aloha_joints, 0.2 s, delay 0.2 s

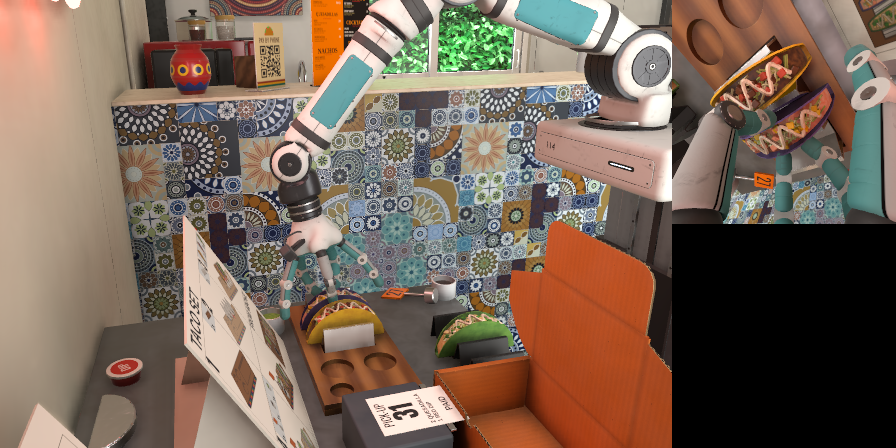R joints 9 59 84 7 51 77, 603 -58 909, -21 12 -97, -2 -99 -12, 36, tips 0 -26 146, 89 -29 145, 16 21 146, -16 21 146, -89 -29 145. Torso joints 832. Base. Camera 819 860 1360, -23 -92 -32, -97 25 -2
[0.150, 1.023, 1.460, 0.118, 0.891, 1.344, 0.23, 0.000, -0.026, 0.146, 0.089, -0.029, 0.145, 0.016, 0.021, 0.146, -0.016, 0.021, 0.146, -0.089, -0.029, 0.145, 0.832, 0.000, 0.000, 0.000]

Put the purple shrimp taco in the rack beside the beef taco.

[0.150, 1.022, 1.460, 0.118, 0.891, 1.345, 0.24, 0.000, -0.027, 0.146, 0.089, -0.029, 0.145, 0.016, 0.022, 0.146, -0.016, 0.023, 0.147, -0.089, -0.029, 0.145, 0.832, 0.000, 0.000, 0.000]
